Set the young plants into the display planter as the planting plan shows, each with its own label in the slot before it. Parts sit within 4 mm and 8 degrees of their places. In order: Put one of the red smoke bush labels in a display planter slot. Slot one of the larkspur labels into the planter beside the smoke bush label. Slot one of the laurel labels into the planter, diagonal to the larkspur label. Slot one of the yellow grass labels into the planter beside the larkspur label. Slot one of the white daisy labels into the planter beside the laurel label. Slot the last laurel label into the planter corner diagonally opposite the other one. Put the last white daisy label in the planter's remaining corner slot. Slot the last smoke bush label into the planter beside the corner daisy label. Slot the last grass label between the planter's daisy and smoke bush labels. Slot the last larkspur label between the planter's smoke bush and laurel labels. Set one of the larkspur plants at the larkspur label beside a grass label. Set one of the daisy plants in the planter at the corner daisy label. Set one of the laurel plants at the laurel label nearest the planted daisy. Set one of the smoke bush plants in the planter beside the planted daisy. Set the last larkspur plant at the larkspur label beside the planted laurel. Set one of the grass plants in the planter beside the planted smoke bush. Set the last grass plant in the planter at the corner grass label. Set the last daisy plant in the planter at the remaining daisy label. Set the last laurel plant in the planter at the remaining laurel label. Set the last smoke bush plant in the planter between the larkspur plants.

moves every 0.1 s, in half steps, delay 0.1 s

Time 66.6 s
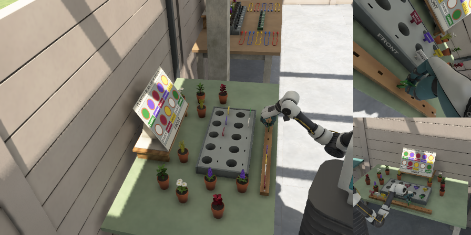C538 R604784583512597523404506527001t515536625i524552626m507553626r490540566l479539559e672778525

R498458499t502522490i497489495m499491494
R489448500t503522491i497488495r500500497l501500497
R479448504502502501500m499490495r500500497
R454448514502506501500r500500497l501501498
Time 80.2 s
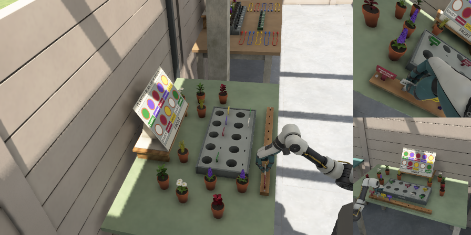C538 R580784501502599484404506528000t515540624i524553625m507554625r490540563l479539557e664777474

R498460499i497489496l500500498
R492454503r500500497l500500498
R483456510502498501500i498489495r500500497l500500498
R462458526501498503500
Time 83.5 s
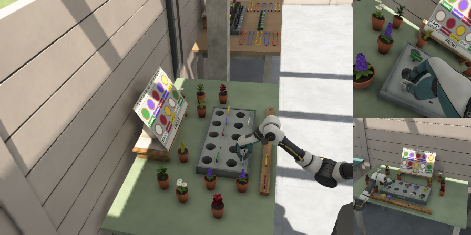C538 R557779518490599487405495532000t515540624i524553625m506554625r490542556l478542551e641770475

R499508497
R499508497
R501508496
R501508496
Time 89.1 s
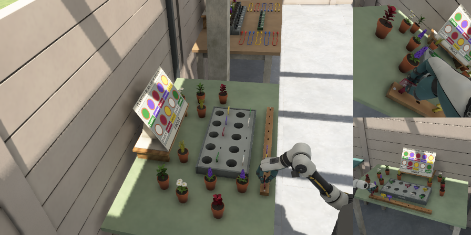C538 R576784485485599504405485527002t515537625i524553626m506554626r490540566l479539559e656788442

R499456504t502522491i498491496m499494496
R496456516t503522491m499492495r500500497l501500497
R491462539501500503500t503520492i498490496m500491496r500500497l501501497
R485470569m500491495r500500497
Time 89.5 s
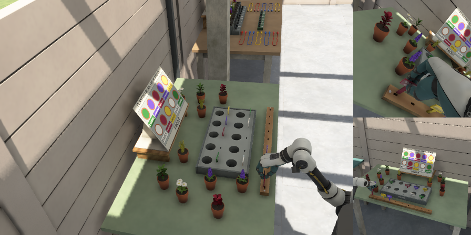C538 R575777486485599504405485527000t515540624i524553625m506554625r490540563l479539557e653787446

R482476594501500503500r500500497l500500498
R479476606r500500497l500500498
R477478611500500504500
R476478613502500505500r500501497l500501498
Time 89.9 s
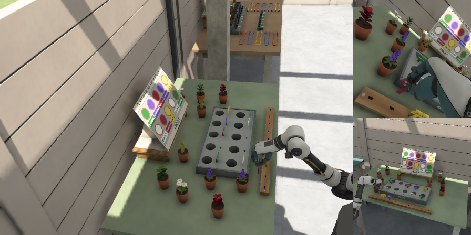C538 R572773504484599504405483527000t515539624i524553625m507554624r490540560l479540554e657779469

R476478613
R477478611502500505500
R480484600r500501498l500501499
R484490584503502503500
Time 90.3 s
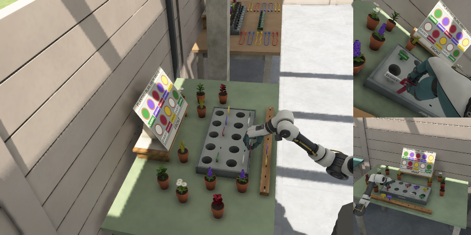C538 R566769528482598504405481527000t515539624i524553625m507554624r490541557l478541552e656767484

R487500559503502503500
R491512533r499501499
R497516512
hold
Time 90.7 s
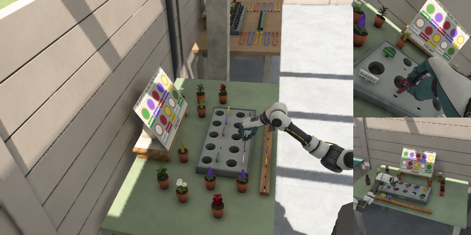C538 R564769541480598505406479527000t515539624i524553625m507554624r490542556l478541551e652762489

R501500496502500501500
hold
hold
R501498498
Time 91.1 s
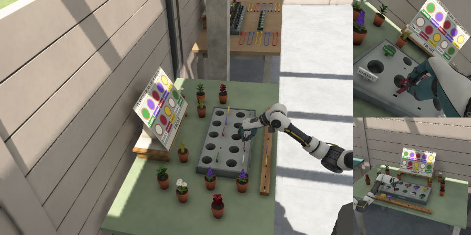C538 R563771542480598506406479527000t515539624i524553625m507554624r489542556l478541551e652762488

R501502498498504495500
R501504496495510491500
R500506496
R501506496
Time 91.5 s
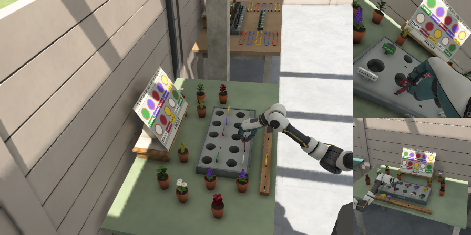C538 R564772542483598504407483531000t515539624i524553625m507554624r489542556l478541551e650763488

R503506497
R503506497500500500500
R501506498
R499508497
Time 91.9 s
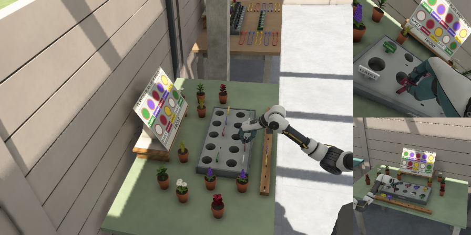C538 R564774542484599504407483532000t515539624i524553625m507554624r489542556l478541551e650763487

R499508497
R501508496
R501508496
R501506496
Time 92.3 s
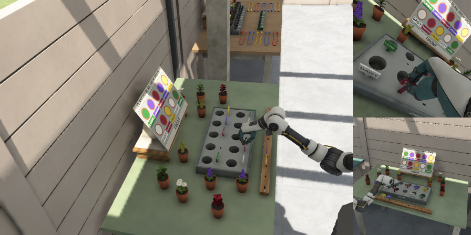C538 R564777542484599504407483532000t515539624i524553625m507554624r489542556l478541551e651764486

R501506498
R501506498
R501508498
R501508496
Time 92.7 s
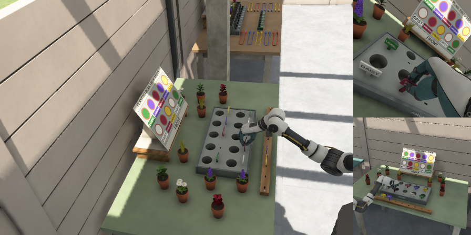C538 R564779542484599504407483532000t515539624i524553625m507554624r489542556l478541551e651765486

R501506496
R500506496
R499506497
R501508498
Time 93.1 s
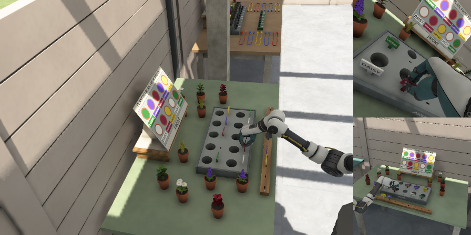C538 R564781542484599504407483532000t515539624i524553625m507554624r489542556l478541551e651765485

R501508498
R501508496
hold
hold
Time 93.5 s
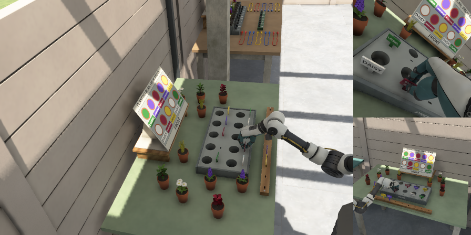C538 R564783542484599504407483532000t515539624i524553625m507554624r489542556l478541551e651766485

hold
Rt504519492i497489495m499492496r500501500
hold
R503494499
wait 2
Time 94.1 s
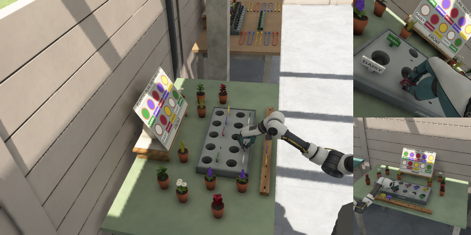C538 R564783542484599504407483532000t516539624i524552625m507554624r490543556l478541551e652766485

hold
Rt502511496i499494498m499495498
Rt500501500i500499500m500499500
Rt500498500i500502500m500502500
Rt500497500i500503500m500503500
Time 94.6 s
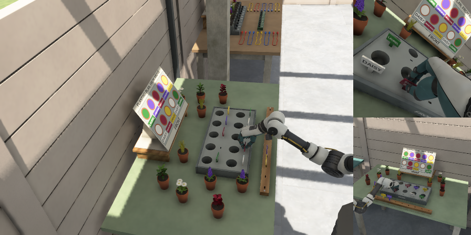C538 R564783542484599504407483532000t516539624i524553626m507554625r490543556l478541551e652766485

hold
Ri500501500
R501488496t500496500i500507500m500506500r500499502l500499502
R501472496t500495500r500498506l500499503
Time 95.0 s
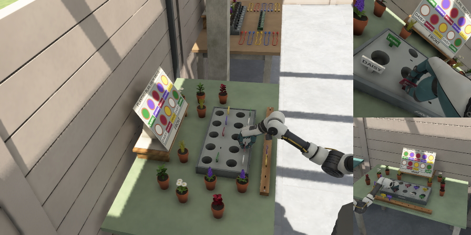C538 R564783542484599504407483532005t516536624i524556626m507557625r490543556l478541551e652766485

R504458495501500498500r500499504l501497504
R506458490502500494500r501497504l501499505
R516466476506498491500r500498504
R530476458508498486500l500500503
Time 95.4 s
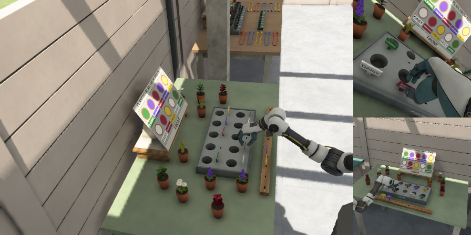C538 R565777541485599505406484532016t515531624i524562625m507562625r490541561l478539556e651764486

R545484441512498481500r500500502
R553492426514496475500r500500502l500500502
R557496422515496474500r500501502l501500501
R554498425514498475500
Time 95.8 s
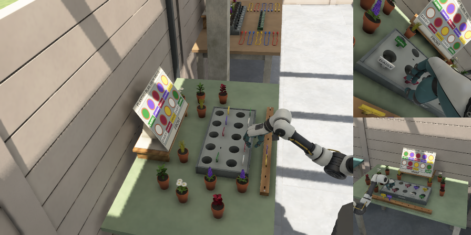C538 R573774531497599513405493529016t515531624i524562626m507562625r490539564l478539559e655769483

R547498435511498478500
R537498450509498484500
R524498467505498487500
hold
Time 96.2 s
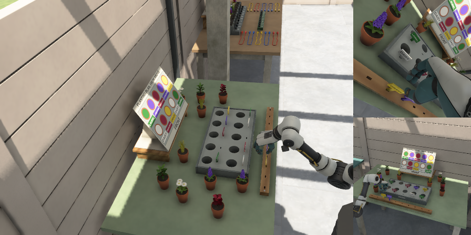C538 R583774519510597521404504528017t515531624i524562626m507562625r490540566l479539559e655775475

hold
R501496498500500500500
hold
R501498496
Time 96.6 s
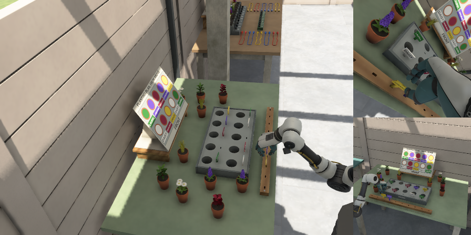C538 R585774517513597522404507527017t515531624i524562626m507563625r490540566l479539559e654776473

R500512496
R500528496502500501500
R500536496
R501534496t500503501i500495500m500496501
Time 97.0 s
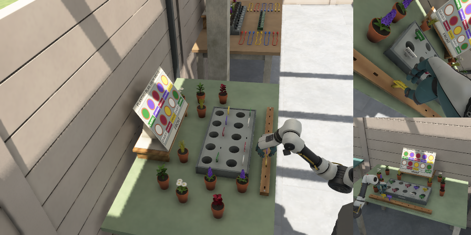C538 R585777517513597522404507527017t515531624i524562626m507563625r490540566l479539559e656777471

R501528498
R501520498t500504500i499494500m500495500
R501510498t499506500i499494500m500494500
Rt499506500i500494500m500494500
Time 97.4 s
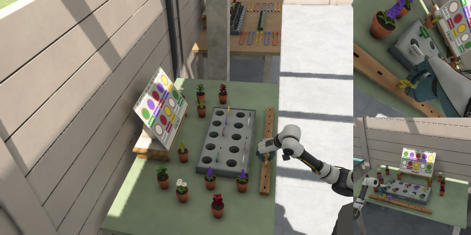C538 R585784517513597523404506527010t516534625i524558626m507559626r490540566l479539559e658779469

Ri500494500m500494500
Ri500497499m499497499
Rt501509497i499496498m499496498r500500499l500500499
Rt502518493i498492496m499493496r500500497l500500497
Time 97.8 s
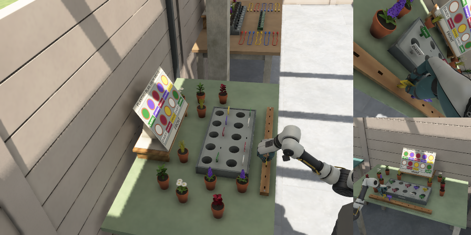C538 R585784517513596523404506527001t515537625i524553627m507553626r490540566l479539559e659779469

Rt504525489i498493496m499490494
R499498497i498493496m499491495r500500497
Ri498493496r500500497l501501498
Rt504522491i498493496l501501498
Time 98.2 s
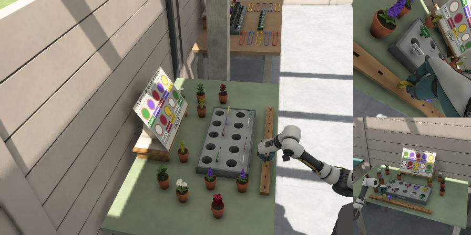C538 R585784517513597523404506527000t514538625i523550626m506552625r490540563l479539557e659779469

Ri498493496r500500497l501501498
Ri498493496r500500497l500500498
hold
R501488498i498493496r500501497l500500498
R501470498
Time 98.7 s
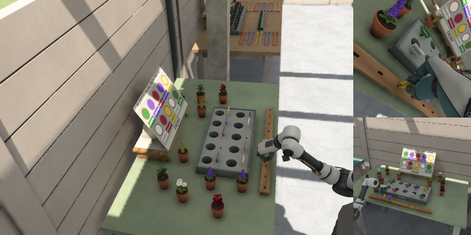C538 R585784517513597523404506527000t514538625i523550625m506552625r490540559l479540554e659779469

R499456502501500503500
R497454507i498493496r500501499l500501499
R492462525
R484468550
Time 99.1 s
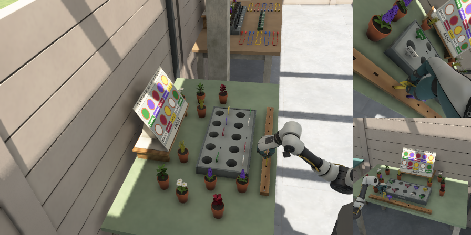C538 R584778518512597523404505527000t514538625i523550625m506552625r490541557l479540552e657777472

R479474574501500503500i498493496m500492496r499501499l500501499
R475474591
R472476598502500505500
R471476600t504523491i498493496r500501500
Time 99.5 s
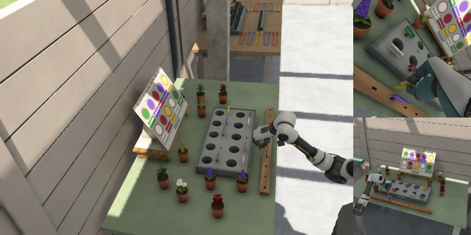C538 R580773532511597523404504527000t514538625i523550625m506552625r490542556l478542551e653769481

R471478600502500505500i498493496
R472478598i498493496
R473482588505500504500i499493496
R477488573i499493496
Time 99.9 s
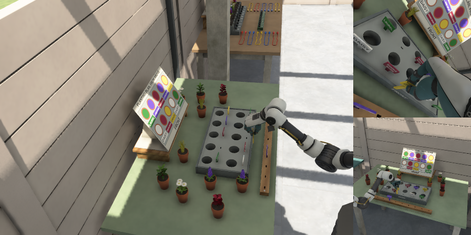C538 R574769553509597523404502527000t514538625i523550625m506553625r490543556l478542551e644758489

R484500550503500503500i499493496
R493510529i498494496
R498514510
R500506500
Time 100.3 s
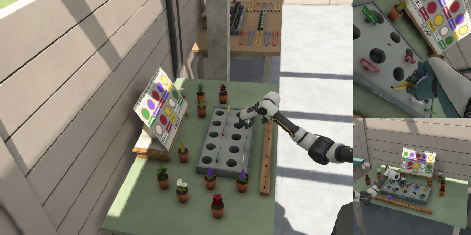C538 R570769565507597524404500528000t514538625i524550626m507553625r490543556l478542551e637750491

Ri497490495m499491495
R500496496502500501500
hold
R501498498502500501500
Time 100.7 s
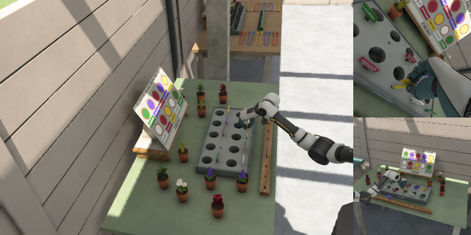C538 R570771565507597525404500528000t515540624i524553625m507554626r490543556l478542551e638751491

R503502497507504505500
R504506495513508511500
R505508493511506511500
R504506495
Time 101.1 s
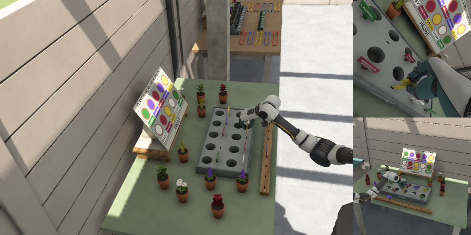C538 R570772566504596529405495530000t515540624i524553625m507554625r490543556l478542551e640754490

R501506498502500501500
R499508497
R500508496
R501506496
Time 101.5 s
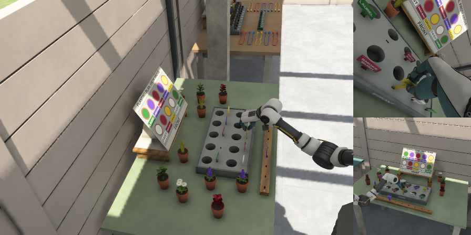C538 R570774566502595531405492531000t515540624i524553625m507554625r490543556l478542551e642757489

R501506496
R501506498
R501506498
R501506498
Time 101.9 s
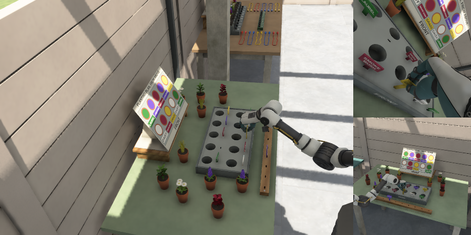C538 R570776565502595531405492531000t515540624i524553625m507554625r490543556l478542551e643757489

R501508496
R501508496
R501508496
R501506496
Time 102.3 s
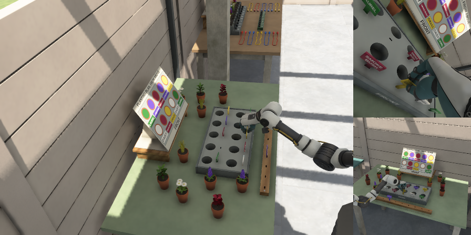C538 R570778565502595531405492531000t515540624i524553625m507554625r490543556l478542551e643758488

R501506498
R501506498
R501506498
R501506496
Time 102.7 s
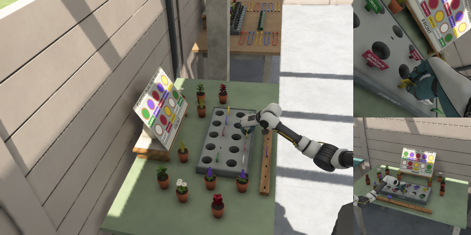C538 R570781565502595531405492531000t515540624i524553625m507554625r490543556l478542551e643759488

R501506496
R501506496
R501504498
hold
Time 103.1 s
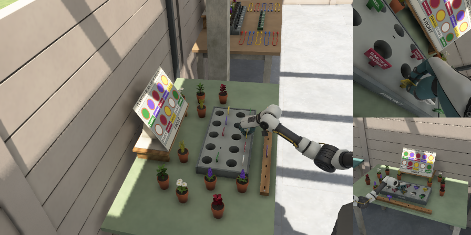C538 R570783565502595531405492531000t515540624i524553625m507554625r490543556l478542551e644759488

hold
hold
Rt502512496i498494498m499494497
Rt500501500i500499500m500499500
Rt500498500i500502500m500502500
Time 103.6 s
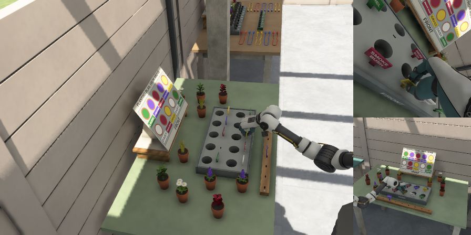C538 R570783566502595531405492531000t515539624i524553626m506554626r490543556l478542551e644760487

Rt500496500i500504500m500504500
hold
hold
Ri500502500m500502500r500499502l500498503
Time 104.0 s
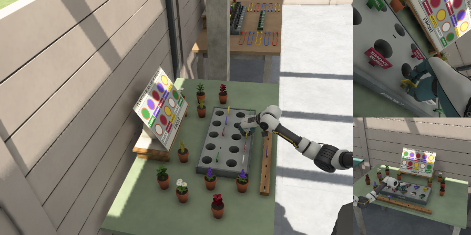C538 R570783566502595531405492531007t515535624i524557626m506558626r490543556l478542551e644760488

Rm500501500r500498506l500499503
R501486496t500496500i500506500m500505500r500499505l501498506
R501468496i500505500r500499503l501500504
R503454493r500500502l500500503
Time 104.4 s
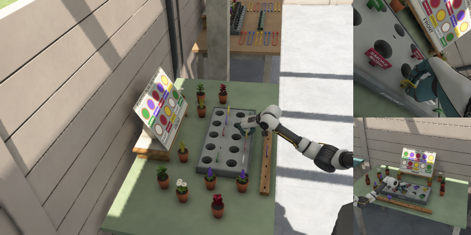C538 R570782565502595531405492531012t514533624i524560626m506561626r490541561l478540555e644759488

R509456484503500497500r500500502l500500502
R518468466505500493500r500500503
R529480443506498490500
R542488422510498487500r500500502l501500501
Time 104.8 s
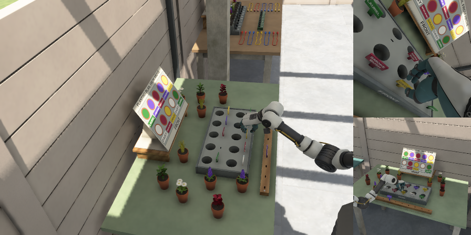C538 R573775561505594534405494530017t514531624i524563626m506563626r490541564l478540558e645760488

R550492408512498485500
R552496402513498484500r500499501l500499501
R550498408511498483500r500499501l500499501
R543500420508498486500
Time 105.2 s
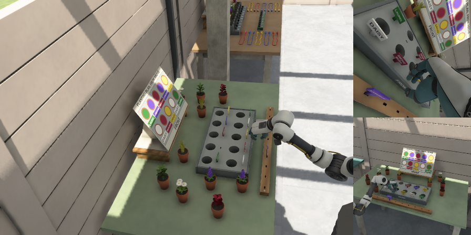C538 R583774544513590542404501528017t514531624i524563626m506563626r490540565l478539559e655769482

R533500440506498490500
R523498459503498493500
R511498478
hold
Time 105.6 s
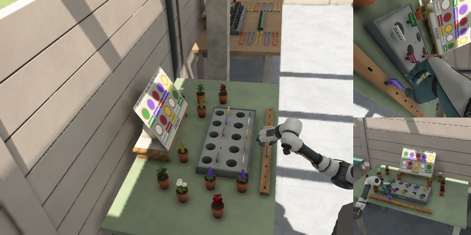C538 R589774533518587546404506527017t514531624i524563626m506563626r490540566l478539560e660775476

hold
R499496497
hold
hold
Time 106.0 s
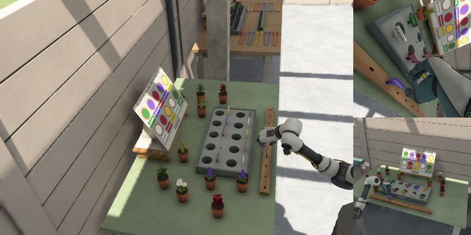C538 R589774533518587545404506527017t514531624i524563626m506563626r490540566l478539560e659775475

R501512498503500499500
R499530497
R499540497
R499536497502502501500t501505500i500494500m500494500
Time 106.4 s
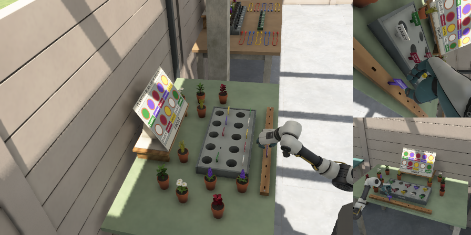C538 R589778533519587546404506527017t514531624i524563626m506563626r490540566l478539560e660777474

R501526498
R501520496t500505500i500494500m500494500
Rt500505500i500494500m500494500
Rt500504500i500494500m500494500
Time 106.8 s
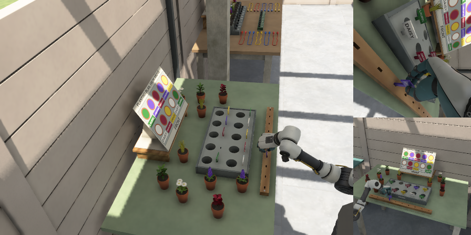C538 R589784533519586547404506528006t515536624i524557626m506557626r490540566l478539560e662779471

Rt500505500i500494500m500494500
Rt500504498i499497498m500497498
Rt501513495i498494497m499495496r500501498l501500498
R501488498t503521491i497492496m499492494r500500497
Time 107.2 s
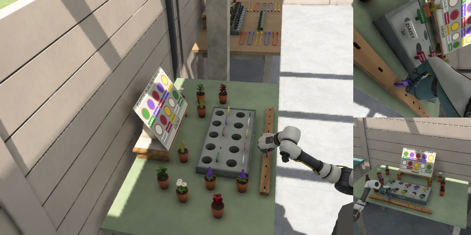C538 R589784533519586547404506528001t515537625i524553626m507553626r490540566l478539560e662779470

R501468498t503522491i498491496m499491495l501500497
R496442499i498490495r500500497l501500497
R491420501i498489496r500500497
R476416506501500503500i497490496m499490495r500500497l501500498
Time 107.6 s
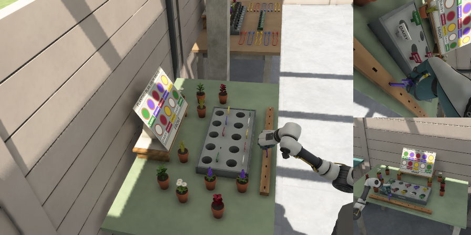C538 R589777533519586547404506528000t515539624i524553625m507553625r490540562l479539556e660777472

R457420511i497490496r500500497l500500498
R435436517
R416452522499500502500r500501497l500500498
R402470525501498503500
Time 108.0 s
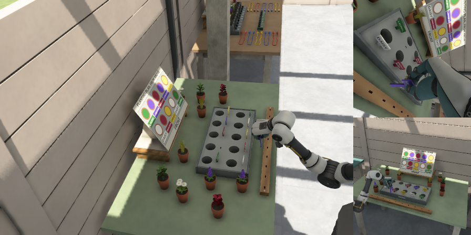C538 R579763536518587547404505528000t515539624i523553625m507553625r490540559l479539554e644771475

R396484528
R398496528503500503500r499501499l500501499
R398504530
R398510528502500505500
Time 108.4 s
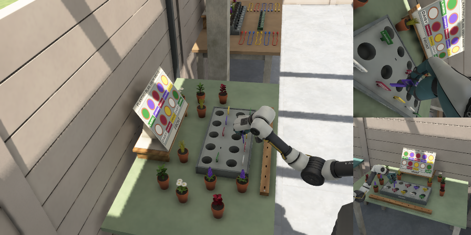C538 R557761543517587547404503528000t515539624i523553625m507553625r490541557l479540552e624761472

R401514527r500501499l500501499
R411522525503498503500
R430530519503498503500
R452534513
